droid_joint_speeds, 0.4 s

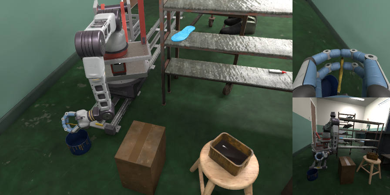R joints 8 75 110 81 -76 52, 711 -305 367, -1 -97 -25, -73 -16 66, 0, tips 19 -8 130, 18 5 130, -18 11 131, -18 -10 131. Torso joints 54. Base. Camera 1564 101 1228, -75 4 -66, 11 99 -7

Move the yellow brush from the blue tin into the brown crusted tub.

[-0.35, -0.39, 0.45, -0.25, 0.00, 0.24, 1.00, 0.000, 0.000, 0.000, 0.000, 0.000, 0.000, 0.000, 0.000, 0.000, 0.000, 0.000, 0.000, 0.000, 0.000, 0.000, 0.000]
